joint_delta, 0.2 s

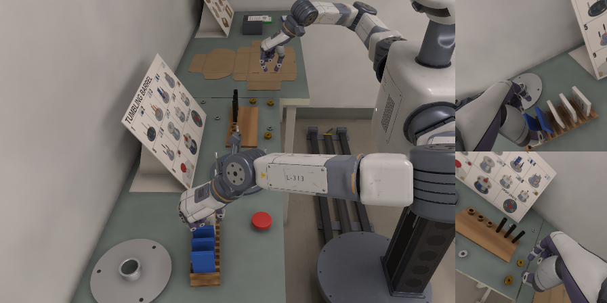R joints 85 88 -64 130 -102 78 -137, 441 -348 177, 1 0 -100, 100 1 1, 12, tips 15 28 124, 15 66 126, 7 43 74, -10 40 66, -21 39 59. L joints -38 126 27 102 93 -36 52, 597 333 137, 2 -17 -98, -99 -12 0, 44, tips 15 -7 125, 15 -87 125, 6 -43 74, -10 -40 66, -21 -39 60. Torso joints 625. Base. Camera 455 856 771, 11 -77 -63, -99 -10 -5

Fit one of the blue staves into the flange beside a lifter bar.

R495508497501497492498499t500500500i500499500m500500500r500501500l500501499 L494503500498496505506499t500500500i500500500m500500500r500500500l500500500 B500500500
